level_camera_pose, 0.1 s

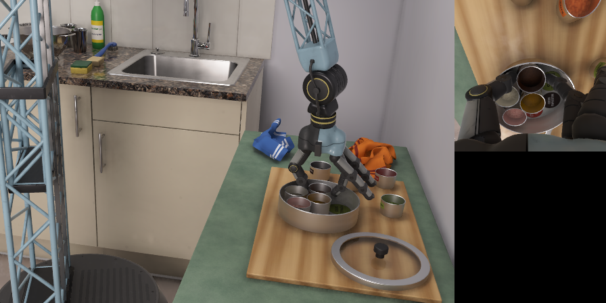R 265 582 1253, 9 99 12, 95 -5 -31, 53, tips 0 -38 176, 30 124 157, 0 39 180, -30 124 157. Camera 642, 2 37 93, 100 -5 0
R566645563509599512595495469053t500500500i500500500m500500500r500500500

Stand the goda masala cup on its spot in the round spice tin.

R566645563509599512595496469064t500495500m500509501
